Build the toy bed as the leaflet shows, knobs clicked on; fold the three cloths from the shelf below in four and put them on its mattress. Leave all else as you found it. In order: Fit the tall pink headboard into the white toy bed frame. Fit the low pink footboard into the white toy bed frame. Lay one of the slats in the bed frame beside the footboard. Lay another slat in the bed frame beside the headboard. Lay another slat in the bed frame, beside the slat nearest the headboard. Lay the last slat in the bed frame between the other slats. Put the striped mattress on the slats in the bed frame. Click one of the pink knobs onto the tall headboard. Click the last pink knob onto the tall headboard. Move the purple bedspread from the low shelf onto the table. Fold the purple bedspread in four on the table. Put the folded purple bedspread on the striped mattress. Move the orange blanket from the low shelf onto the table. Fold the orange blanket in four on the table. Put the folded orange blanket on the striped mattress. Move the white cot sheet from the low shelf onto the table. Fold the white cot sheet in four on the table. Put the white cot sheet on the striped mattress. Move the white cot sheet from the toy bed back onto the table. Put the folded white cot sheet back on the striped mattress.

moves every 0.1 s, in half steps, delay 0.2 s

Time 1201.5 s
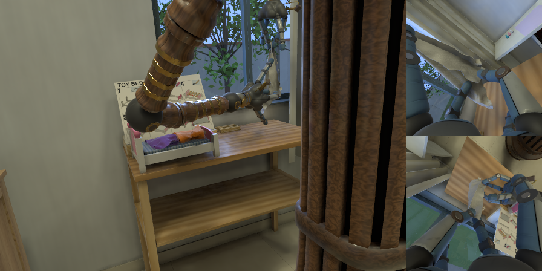C515 R577486580497599517401500485000t500492681i616500677m498507682r385500677e677417533 L573540575574500568567514427026t500523679i646500658m500477679r354500657e450532451

L502496501t500496500m500505500
L502496501t500496500m500505500
L502496501t500496500m500505500
Lt500496500m500505500
Lt500496500m500505500
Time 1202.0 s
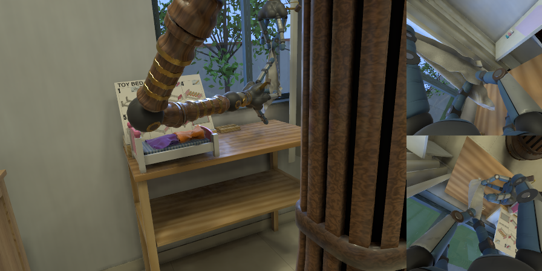C515 R577486580497599517401500485000t500492681i616500677m498507682r385500677e677417533 L574540576574500567567514427014t500517679i646500658m500483679r354500657e451532452

Lt500495500m500506500
Lt500495500m500506500
Lt500495500m500507501
Lt500495500m500507501
Lt500493500m500508499
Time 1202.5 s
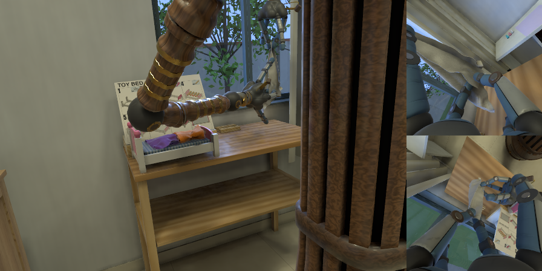C515 R577486580497599517401500485000t500492681i616500677m498507682r385500677e677417533 L574539576574500568567514427000t500510679i646500658m500490680r354500657e451532453

Lt500492499
Lt500492495i498500502m500513494r502500501
Lt500490493i493500506m500519491r505500505
Lt500488492i492500506m500521489r508500506
Li492500506r508500506
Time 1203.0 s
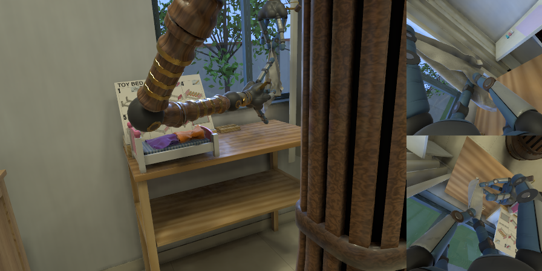C515 R577486580497599517401500485000t500492681i616500677m498507682r385500677e677417533 L574539576574500568567514427000t500508682i645500658m500490684r355500658e451532453

Li492500506r508500506
Li492500505r508500505
Li492500505r508500505
Li492500505r508500505
Li492500505r508500505
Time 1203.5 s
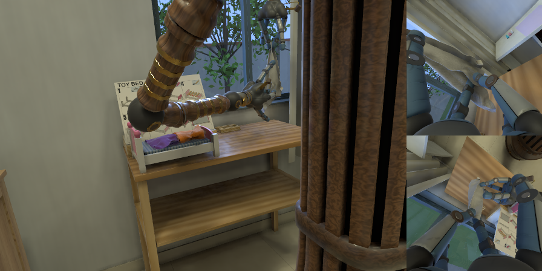C515 R577486580497599517401500485000t500492681i616500677m498507682r385500677e677417533 L574539576574500568567514427000t500509681i633500668m500492683r367500667e451532453

Li491500505r508500505
Li491500504r509500504
Li493500503r508500504
Lt500486492m500522489
R500498496 L496496495499500502500t500485491m500523487
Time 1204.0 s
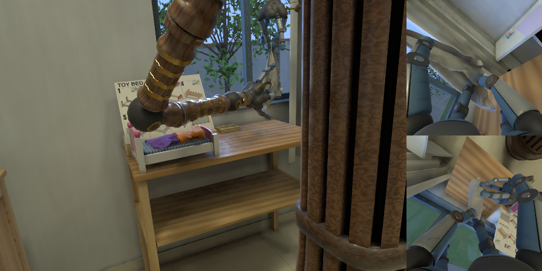C515 R577486580497599517401500485000t500492681i616500677m498507682r385500677e677417533 L574539577574500568567514427000t500509681i619500675m500492683r379500675e451532453

R502500494 L495496492498500503500
R503500492499498502500 L492494490497502505500m500523488
R504502490 L490494489497502508500
R506504490498498503500 L486492489496502510500
R508504488498498503500 L485490486494504510500
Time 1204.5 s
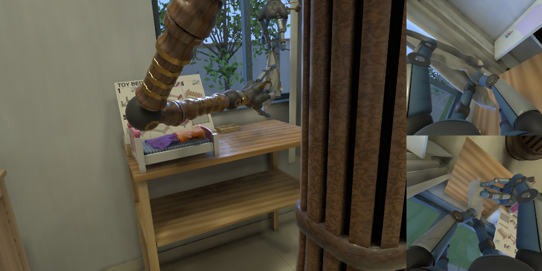C515 R577486579497599516401499484000t500492681i616500677m498507682r385500677e678418533 L573539576574503567566514426000t500510681i616500677m500493682r384500677e449530453

R509504487498498503500 L485488483492504512500
R509504487497496505500 L481490481493504515500
R510504488495496504500 L479490482493504515500
R511506486495498504500 L480488483491504513500
R510508485497498505500 L480488483490504515500
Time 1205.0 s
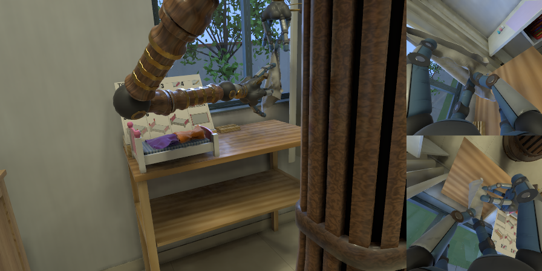C515 R579488577494599514402496482000t500492681i616500677m498507682r385500677e683421531 L570538572575513565563517424000t500510681i616500677m500493682r384500677e441521455

R510508488497496505500 L481490481492506516500
R510506488495496504500e513512494 L481488481491506513500
R509508487495496504500 L480488483491504513500
R509508487 L480488480493504515500
R509508487498498503500 L480490480492506516500
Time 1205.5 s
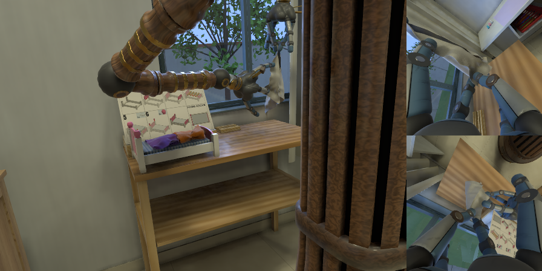C515 R583490574488599510403491479000t500492681i616500677m498507682r385500677e688425529 L564535568574529560557519420000t500510681i616500677m500493682r384500677e431504460

R509510487497498505500 L481490481490506515500e481396533
R509512487497498505500 L483490482491504513500e486400529
R509512487496498502500 L483490482491504513500e492404528
R509510487497498501500 L483490482490504515500
R506510487499498502500 L485488483492504516500
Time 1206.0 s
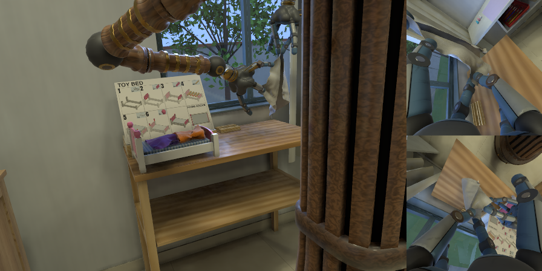C515 R585493571484599506404486477000t500492681i616500677m498507682r385500677e693429527 L559534563571544555552521417000t500510681i616500677m500493682r384500677e425482465

R506510487498498503500 L487488482493506515500
R508512488498498503500 L490492482491506513500
R508514488498496503500 L490492482490504515500
R506514487498496503500 L490492482490504515500
R506512487498498503500 L492490483490504515500
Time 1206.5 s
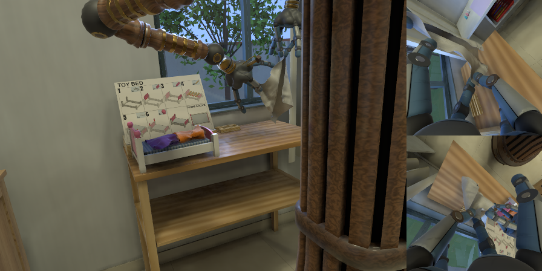C515 R587497568482598504404483476000t500492681i616500677m498507682r385500677e696433525 L555532558566557548545521413000t500510681i616500677m500493683r384500677e425459470

R506512487498498503500 L492490483493504515500e538398526
R506512487496498502500 L493492481493506515500e542400524
R506512487 L492490483490504515500e540414519
R506514487498498503500 L492492483490504515500e538428515
R505514489498498503500 L492490483492504516500e531444511
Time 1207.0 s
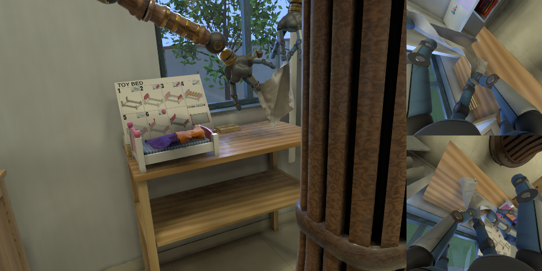C515 R589501565479598501406480473000t500492681i616500677m498507682r385500677e699438523 L552530554559569541539520410000t500510681i616500677m500493683r384500677e431434475

R506512490498498503500 L492490483492504516500e525460509
R506512487498498503500 L493492481491504513500e519474507
R506514487498498503500 L493492481491504513500e513486506
R503514488 L492492483490504515500e510496506
R503512488499498502500 L494492484490504515500e509500508
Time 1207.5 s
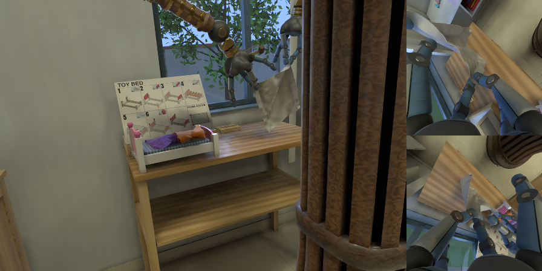C515 R591505563476597498407477472000t500492681i616500677m498507682r385500677e703442520 L550528550550580534534518408000t500510681i616500677m500493683r384500677e438420477

R505512489497498501500 L495494485493504515500e508504510
R505514489496498502500 L496494483493506515500e510506511
R503514488498498503500 L496494483491504513500e513506513
R503514488 L498492485491504513500e510510514
R505514489499498502500 L500494486492504516500e517508518
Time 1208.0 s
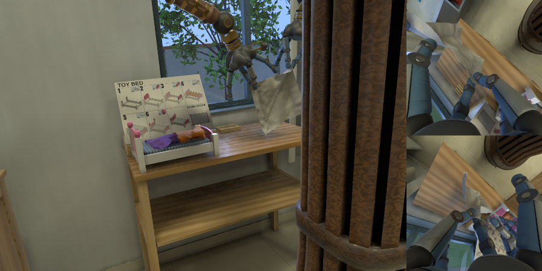C515 R593510560474597495408474471000t500492681i616500677m498507682r385500677e705447518 L548527546539588525527515405000t500510681i616500677m500493683r384500677e440418478

R505514489498498503500 L500496486492504516500e519508519
R505514489498498503500 L501494487491504513500e519510519
R503514488 L501494487491504513500e519508519
R502514489499498502500 L500494486492504516500e525502521
R502514489498498503500 L500494486492504516500e530494519
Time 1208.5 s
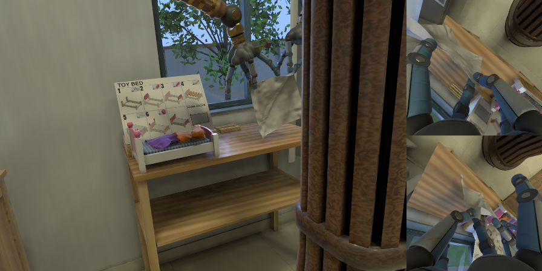C515 R594514558472596493409471470000t500492681i616500677m498507682r385500677e707451516 L547526542528595517522510403000t500509681i616500677m500493683r384500677e444419482

R503516488 L501496487491502513500e530498519
R503514488499498502500 L501496487491504513500e525508521
R502512489497498501500 L501494487493504515500e524514522
R502514489496498502500 L501496487493504515500e526512522
R502514489 L500496488493504515500e528506520
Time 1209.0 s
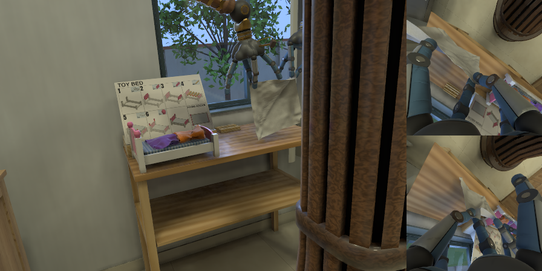C515 R595519555470595491410469469000t500492681i616500677m498507682r385500677e709455514 L547525539515599508517505402000t500509681i616500677m500493683r384500677e451419486

R504512490499498502500 L500494488492502512500e527500517
R504508490 L500494488494502510500
R501506491499500502500 L499498490497502508500
R499504494 L500498493498502506500
R500502496 L499498494497502505500
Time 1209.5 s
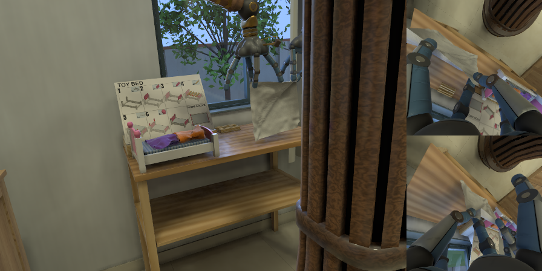C515 R596523553469594489411467468000t500492681i616500677m498507682r385500677e710458512 L547524536503600501514501401000t500509681i616500677m500493683r384500677e457419491

hold
hold
hold
hold
hold
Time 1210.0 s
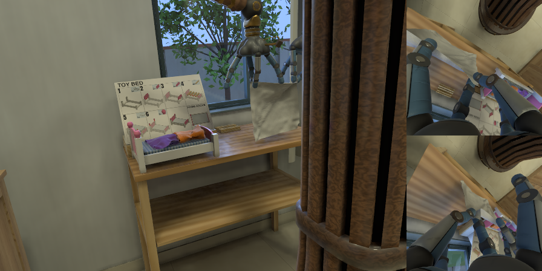C515 R596524553468594488411466469000t500492681i616500677m498507682r385500677e711459512 L547524535500600499513499401000t500509681i616500677m500493683r384500677e459418492

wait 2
R498502499 L497502498
R497506501 L498506499
R496510502 L496510502
R498512503 L495512504
R497516505e492504509 L494518506
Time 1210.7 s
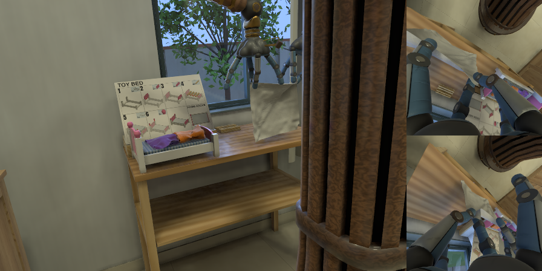C515 R596525553468594488411466469000t500492681i616500677m498507682r385500677e710460512 L547525536500600499513499401000t500509681i616500677m500493683r384500677e459419492

R496520507 L494522506
R495524511 L494524510
R494526513 L492526512e506514509
R493526515 L491526513e506516509
R494524517 L492524516
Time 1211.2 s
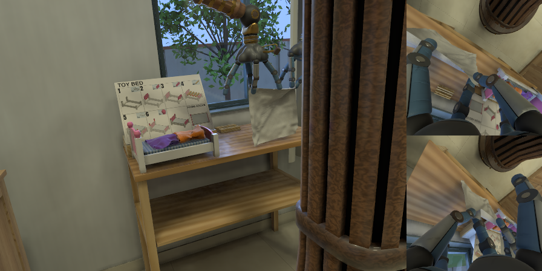C515 R595530556468594488411466468000t500492681i616500677m498507682r385500677e709462513 L546530538500600499513499401000t500509681i616500677m500493683r384500677e459423493

R493524519 L491524518
R490522520 L490522520
R490520522 L490522520
R492520521 L489522521
R492520521 L490522520
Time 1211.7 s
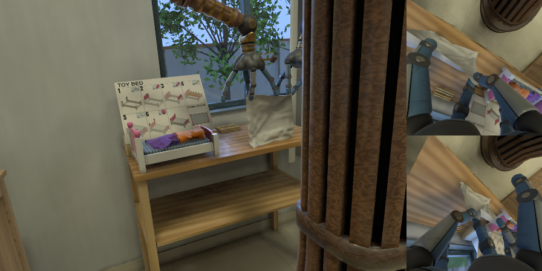C515 R593538562468594488411466469000t500492681i616500677m498507682r385500677e706467517 L544538544500600499513499401000t500509681i616500677m500493683r384500677e460428495

R490520520e482510517 L489520521e511516509
R490522522e482508517 L489520521
R490522522 L490522522
R490520522 L492522521
R490518522 L489520521
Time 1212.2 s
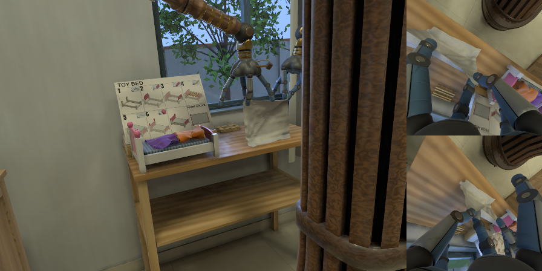C515 R591545569468594488411466469000t500492681i616500677m498507682r385500677e701470521 L541544551500600499513499401000t500509681i616500677m500493683r384500677e461433497

R492520521 L489520521
R492520521 L490520520
R492520521 L490520522
R490520522 L490520522
R490520522e478508517 L489520521e512520508
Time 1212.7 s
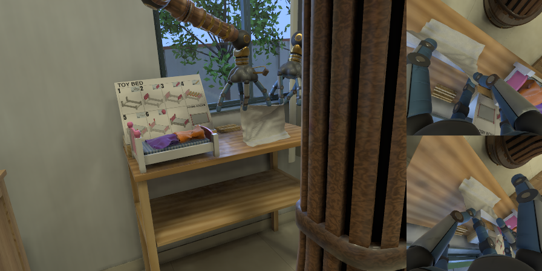C515 R588551575468594488411466468000t500492681i616500677m498507682r385500677e697474524 L539551558500600499513499401000t500509681i616500677m500493683r384500677e463439499

R490518522 L489520521e512520508
R490518522 L489520521e510524506
R490520522 L489520521e512526508
R489518524 L490518522e515522507
R489518524 L490518522
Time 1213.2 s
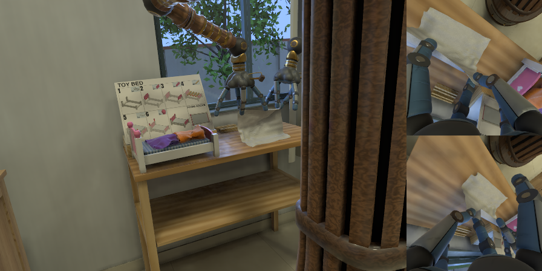C515 R586557582468594488411466469000t500492681i616500677m498507682r385500677e692476528 L536557565500600499513499401000t500509681i616500677m500493683r384500677e465444500

R490516522 L488518523
R489514524e471504515 L488516526
R489516524 L490518522
R491518525 L489518524
R489518524 L488520523
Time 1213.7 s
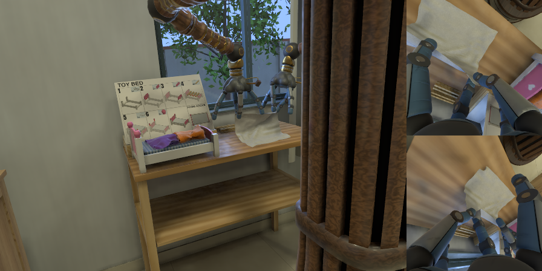C515 R583562589468594488412466468000t500492681i616500677m498507682r385500677e686480532 L534562572500600499513499401000t500509681i616500677m500493683r384500677e468450502

R491514525 L488514526
R490512522 L490512522
R491510518 L492512516
R493508515 L491508513
R494506513 L492506512
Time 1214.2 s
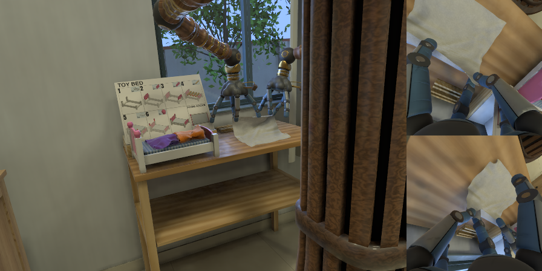C515 R581567596468594488412466468000t500492681i616500677m498507682r385500677e679482535 L531567579500600499513499401000t500509681i616500677m500493683r384500677e471456503

R495504508 L495506508
R498502506e487498509 L497504505
R499500502
L498498499
hold
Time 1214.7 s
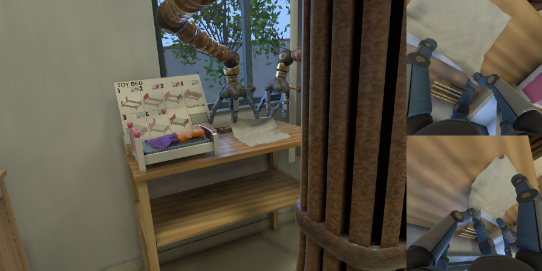C515 R579569600468594488411466469000t500492681i616500677m498507682r385500677e676483537 L530569583500600499513499401000t500509681i616500677m500493683r384501677e474459504

hold
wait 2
R500498496 L499498494
R503496492 L501496491503500499500
R503494488 L504496486504500500500
R504492486 L504494483506500502500t500487493m500518491e497490501
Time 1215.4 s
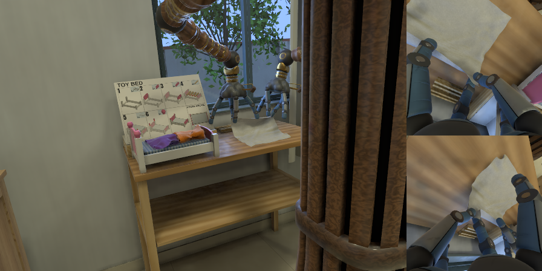C515 R579569600468594488411466469000t500492681i616500677m498507682r385500677e676483537 L530569582500600500513500401000t500509681i616500677m500493683r384500677e473459504

R506492483e504500498 L504494479507500500500t500490495i501500500m500513494r499500499e491484499
R508492479e505498496 L507492478507500500500i503500499m500514493r497500498
R508492477e509498494 L508492472509500501500i504500498r495500498
R509496475e513502491 L509496468511500502500i504500498r495500498
R511494476 L509492470511500502500i504500498r496500498
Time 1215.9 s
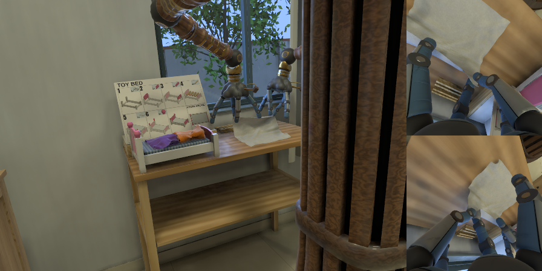C515 R581568596468594488411466469000t500492681i616500677m498507682r385500677e679482535 L532568578499600506513506401000t500509681i618500676m500492683r383500676e470453503

R510496473 L511496469509500501500
R510502473 L511500469509500501500i502500499
R509504475 L509502470511500502500
R510504473 L509504470512500500500r499500500
R510504473 L511504469510500499500i501500499e498492499
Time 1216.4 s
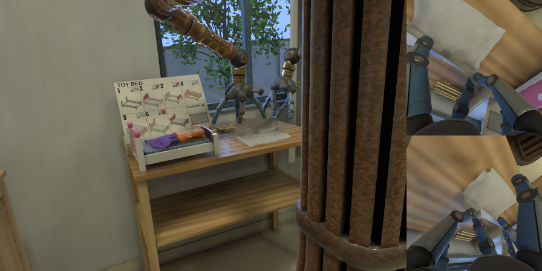C515 R584568589468594489411466469000t500492681i616500677m498507682r385500677e685483531 L535568571497599516513516402000t500509681i622500674m500492683r378500674e466448501

R509506475 L511506469509500501500
R509508475 L511506469511502502500
R509510475e511504490 L509508470511500502500
R508510477e506502494 L508510469509500501500
R510510478e507506493 L509512470509500501500
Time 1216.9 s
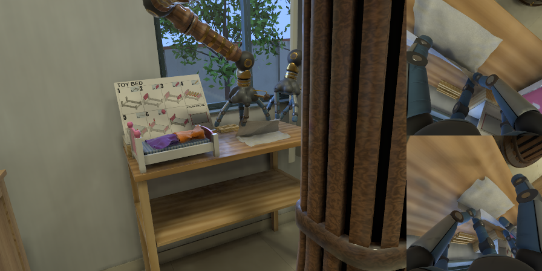C515 R587570583468594489411466469000t500492681i616500677m498507682r385500677e689485527 L538570563497596526513526404000t500509681i623500673m500492683r377500674e465445500

R510512478 L508514472509500501500
R508514479 L510516473509500501500
R507514478 L507516474509500501500e507512504
R507516478 L507516474508500503500
R508518479 L509516475508500503500
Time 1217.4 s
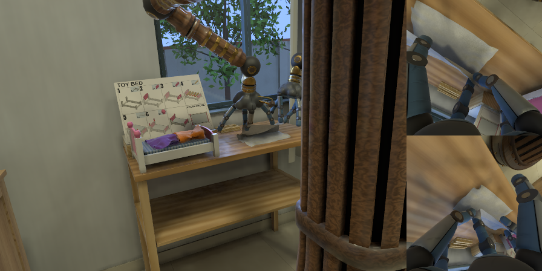C515 R589574577468594489411466468000t500492681i616500677m498507682r385500677e693486524 L541574557496594534513535407000t500509681i623500673m500492683r377500674e465447500

R507518478 L509520475507500500500
R506516480 L506520475507500500500
R506518483 L505520477506500502500
R505520484 L507520478e511520505
R504518486 L505520482e510518504
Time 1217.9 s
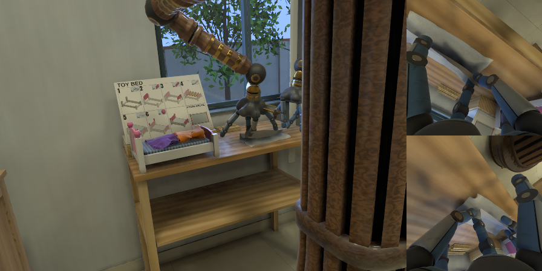C515 R591580572468594488411466469000t500492681i616500677m498507682r385500677e695489520 L543579551495591540512541410000t500509681i623500673m500492683r377500674e466452501

R504514486 L505516484e510514504
R503512488 L504514486
R501510491 L502512489
R502508494 L501510491
R502504494 L500506493
